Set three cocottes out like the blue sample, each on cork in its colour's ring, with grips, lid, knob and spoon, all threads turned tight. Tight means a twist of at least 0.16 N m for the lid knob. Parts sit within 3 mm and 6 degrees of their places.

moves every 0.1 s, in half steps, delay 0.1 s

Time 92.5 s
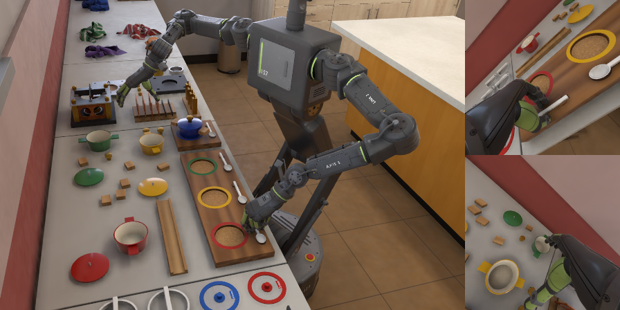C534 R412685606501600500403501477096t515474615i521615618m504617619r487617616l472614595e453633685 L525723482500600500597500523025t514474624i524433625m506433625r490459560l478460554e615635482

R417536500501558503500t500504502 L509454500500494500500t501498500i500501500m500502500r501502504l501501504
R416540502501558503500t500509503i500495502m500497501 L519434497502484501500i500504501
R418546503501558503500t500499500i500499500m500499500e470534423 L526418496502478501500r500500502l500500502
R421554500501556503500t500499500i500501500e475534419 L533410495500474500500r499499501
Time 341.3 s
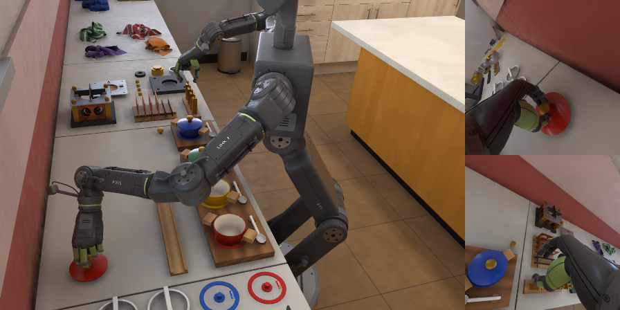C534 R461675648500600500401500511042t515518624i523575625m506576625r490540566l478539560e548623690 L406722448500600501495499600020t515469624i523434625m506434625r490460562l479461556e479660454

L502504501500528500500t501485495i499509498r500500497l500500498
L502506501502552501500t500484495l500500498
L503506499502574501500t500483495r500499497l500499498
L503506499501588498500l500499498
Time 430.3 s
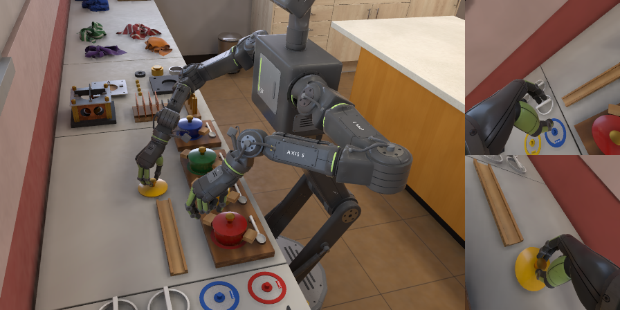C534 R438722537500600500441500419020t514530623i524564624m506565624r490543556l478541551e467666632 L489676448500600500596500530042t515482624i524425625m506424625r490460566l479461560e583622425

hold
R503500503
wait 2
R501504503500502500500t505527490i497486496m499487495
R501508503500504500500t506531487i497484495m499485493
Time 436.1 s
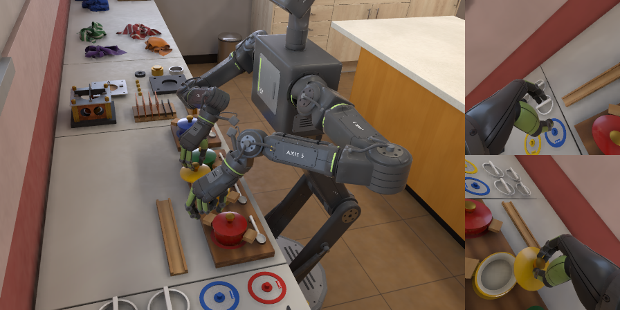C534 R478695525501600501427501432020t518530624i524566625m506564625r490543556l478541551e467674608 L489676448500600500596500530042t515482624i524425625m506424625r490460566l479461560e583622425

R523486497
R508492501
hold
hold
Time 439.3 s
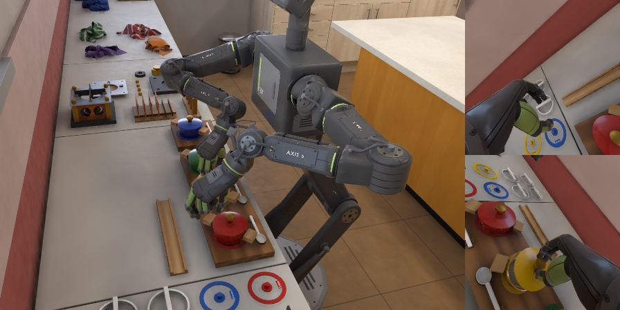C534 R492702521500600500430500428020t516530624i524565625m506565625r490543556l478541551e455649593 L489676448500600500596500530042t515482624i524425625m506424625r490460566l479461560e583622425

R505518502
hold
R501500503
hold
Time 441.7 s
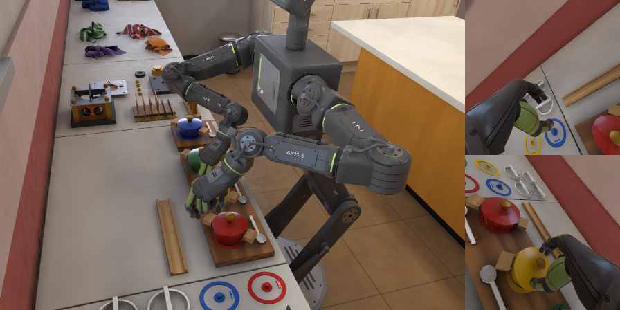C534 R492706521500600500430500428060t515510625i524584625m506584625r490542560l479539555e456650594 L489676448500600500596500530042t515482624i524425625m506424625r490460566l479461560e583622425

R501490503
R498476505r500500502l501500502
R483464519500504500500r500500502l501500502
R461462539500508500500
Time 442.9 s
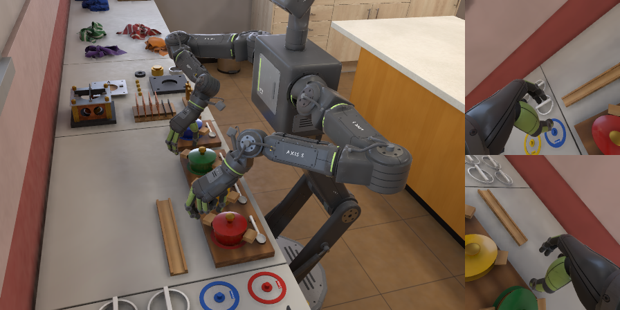C534 R464691547501600499418500442060t515509625i524584625m506584625r490540566l478539560e456634633 L489676448500600500596500530042t515482624i524425625m506424625r490460566l479461560e584622425

R446474588500514500500
R452474593500514500500e562472593
R460474596500514500500e569474585
R467474599500514500500
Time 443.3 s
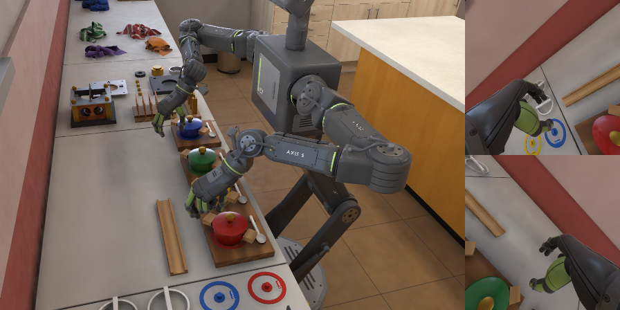C534 R451686566501600499413500451060t515509625i524584625m506584625r490540566l478539560e468628655 L489676448500600500596500530042t515482624i524425625m506424625r490460566l479461560e584622425

R471476599502514501500
R473476600502514501500
R474474598500514500500
R476476594500514500500
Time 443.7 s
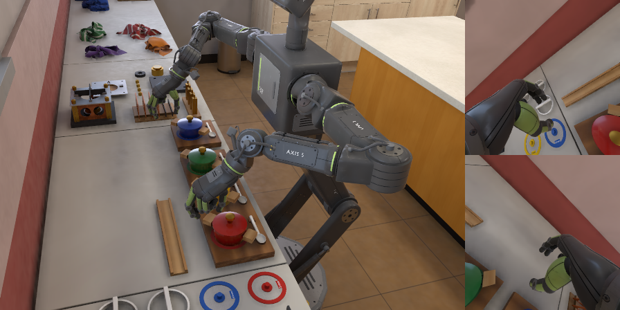C534 R443680591500600500408500462060t515509625i524584625m506584625r490540566l478539560e491625675 L489676448500600500596500530042t515482624i524425625m506424625r490460566l479461560e583622425

R480480581500512500500
R483484563500508500500
R489488539
R497494516502502501500
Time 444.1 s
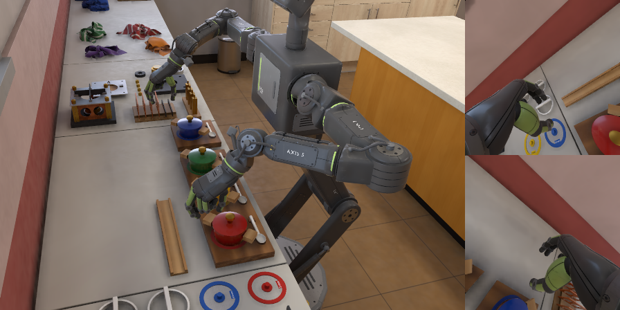C534 R439676607500600499405500469060t515509625i524584625m506584625r490540566l478539560e502625681 L489676448500600500596500530042t515482624i524425625m506424625r490460566l479461560e583622425

hold
hold
hold
hold
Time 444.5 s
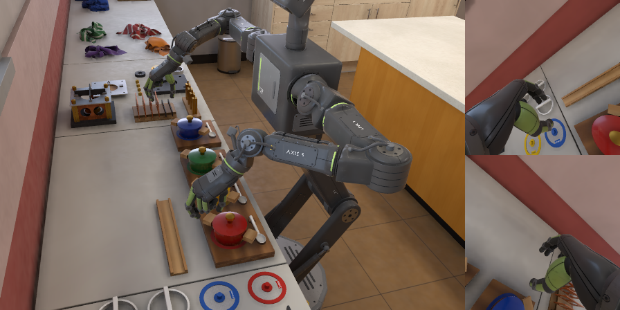C534 R439676608500600500405500470060t515509625i524584625m506584625r490540566l478539560e502625681 L489676448500600500596500530042t515482624i524425625m506424625r490460566l479461560e583622425

hold
R501500498
hold
hold
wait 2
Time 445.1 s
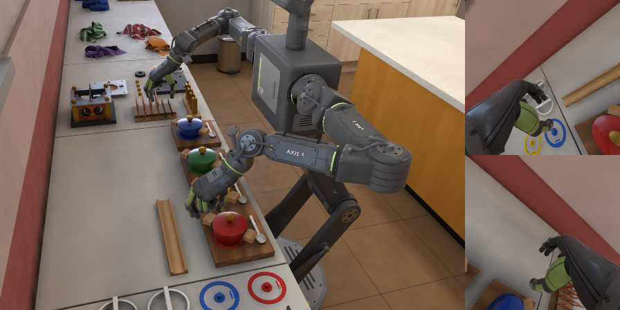C534 R439676607500600500405500470060t515509625i524584625m506584625r490540566l478539560e502625681 L489676448500600500596500530042t515482624i524425625m506424625r490460566l479461560e583622425

hold
hold
hold
hold
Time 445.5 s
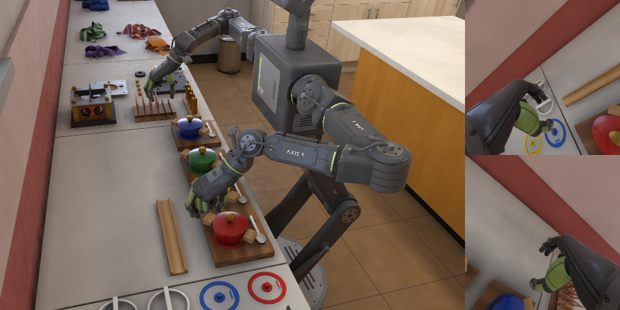C534 R439676607500600500405500470060t515509625i524584625m506584625r490540566l478539560e502625681 L489676448500600500596500530042t515482624i524425625m506424625r490460566l479461560e583622425

hold
hold
hold
hold
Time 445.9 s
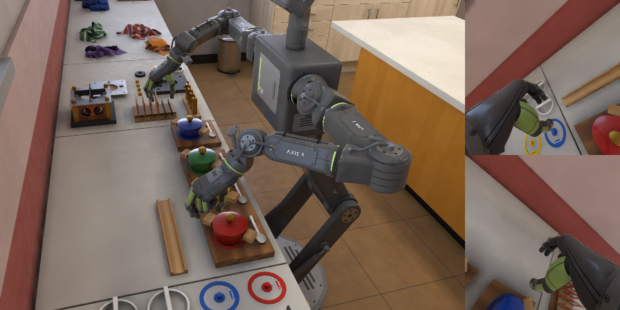C534 R439676607500600500405500470060t515509625i524584625m506584625r490540566l478539560e502625681 L489676448500600500596500530042t515482624i524425625m506424625r490460566l479461560e583622425

done
